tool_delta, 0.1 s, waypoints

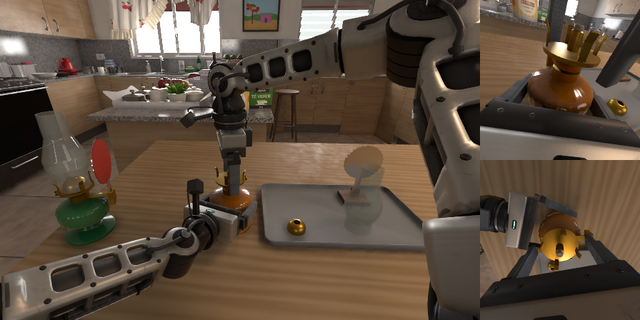R -21 250 444, 0 100 1, -18 -1 98, 92. L -19 322 451, 40 17 90, 92 1 -40, 99. Base. Head -38 25. Camera 1176, 0 42 91, 100 0 0

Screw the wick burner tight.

R500500499500501425500 L499500499500500500491 B500500501 E501500
